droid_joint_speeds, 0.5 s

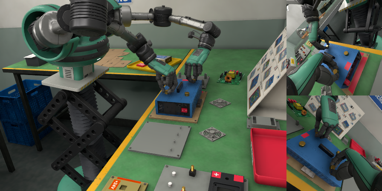R joints 115 30 -119 129 51 -71 106, 412 -26 92, 0 -1 -100, 100 7 0, 8, tips 14 34 125, 24 57 125, 6 59 126, -10 40 61, -21 40 55. L joints 90 37 -91 77 122 -80 -87, 497 110 90, 1 2 -100, 52 85 2, 10, tips 16 -34 124, 24 -59 125, 6 -60 126, -10 -40 62, -21 -40 56. Torso joints 241. Base. Camera 670 -930 492, -34 85 -41, 94 34 -8

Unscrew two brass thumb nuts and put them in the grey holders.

[0.37, 0.18, -0.46, -0.16, 0.60, 1.40, -1.93, 1.00, 0.000, 0.000, 0.000, 0.000, 0.000, 0.000, 0.000, 0.000, 0.000, 0.000, 0.002, -0.006, -0.002, 0.001, -0.007, 0.17, 0.47, -0.27, 0.78, -0.65, 1.01, 1.84, 1.00, -0.001, -0.002, -0.002, 0.000, 0.000, 0.000, 0.000, 0.000, 0.000, 0.000, -0.002, -0.007, -0.001, 0.000, -0.004, 0.000, 0.000, 0.000, 0.000]
